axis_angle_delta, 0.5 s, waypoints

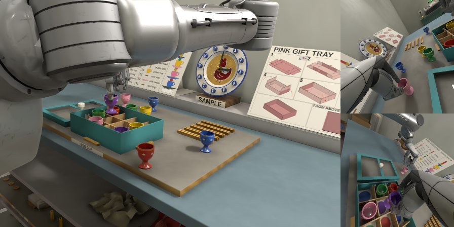R 527 6 141, 0 0 -100, 89 46 0, 22, tips 14 25 134, 16 76 135, 7 48 68, -11 46 60. L 807 138 100, 5 -22 -97, -22 95 -23, 6, tips 16 -35 134, 17 -66 135, 6 -48 80, -11 -44 71. Camera -190 -458 349, 90 33 -29, 36 -93 7

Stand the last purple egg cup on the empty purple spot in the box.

right position: -0.1 0.0 -1.4; gripper: 0.6; thumb: 0.1 1.3 -0.3; index: 0.1 -1.3 -0.3; middle: 0.0 0.0 0.0; ring: 0.0 0.0 0.0
left position: -0.2 -0.1 -0.5; gripper: 0.6; thumb: 0.0 0.0 0.0; index: 0.0 -0.1 0.0; middle: 0.0 0.0 0.0; ring: 0.0 0.0 0.0
